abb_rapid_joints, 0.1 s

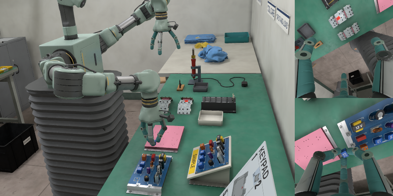R joints 101 53 -111 107 -114 91 -11, 473 -297 70, 0 1 -100, -81 -59 -1, 18, tips 0 -17 147, 14 8 147, -15 9 147. L joints 121 45 -92 109 -107 126 -68, 417 212 311, 0 0 -100, 0 -100 0, 142, tips 0 82 147, 71 -41 147, -71 -41 147. Torso joints 312. Base. Camera 753 -1245 637, -27 89 -37, 96 26 -8
T_ROB_R: MoveAbsJ [101.0,53.5,-111.0,107.2,-114.2,90.6,-10.9], vmax, fine, tool0;
T_ROB_R: g_MoveTo 17.9;
T_ROB_R: Set_thumb [0.0,-16.8,147.2];
T_ROB_R: Set_index [14.4,8.4,146.9];
T_ROB_R: Set_middle [-15.1,8.6,147.0];
T_ROB_L: MoveAbsJ [121.3,44.5,-92.0,109.1,-106.7,126.0,-67.6], vmax, fine, tool0;
T_ROB_L: g_MoveTo 142.1;
T_ROB_L: Set_thumb [0.0,82.0,146.6];
T_ROB_L: Set_index [71.1,-41.0,146.5];
T_ROB_L: Set_middle [-71.1,-41.0,146.5];
Set_torso [311.8];
Set_base [0.0,0.0,0.0];

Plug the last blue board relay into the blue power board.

T_ROB_R: MoveAbsJ [100.1,60.4,-109.3,104.5,-116.3,93.9,10.6], vmax, fine, tool0;
T_ROB_R: g_MoveTo 2.9;
T_ROB_R: Set_thumb [0.0,-14.1,146.4];
T_ROB_R: Set_index [10.8,6.1,145.3];
T_ROB_R: Set_middle [-11.5,6.4,146.0];
Set_base [-0.1,0.1,0.0];
